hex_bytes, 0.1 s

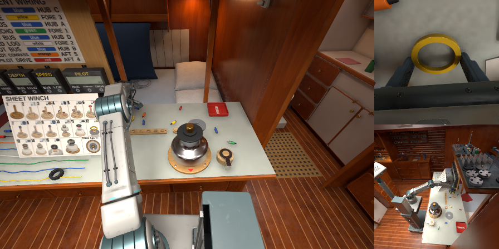R -375 638 746, -25 97 6, -22 1 -97, 78. Base. Head -89 43. Camera 653, 0 68 73, 100 0 0

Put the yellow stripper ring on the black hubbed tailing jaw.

80080080080080080061E800800800800800
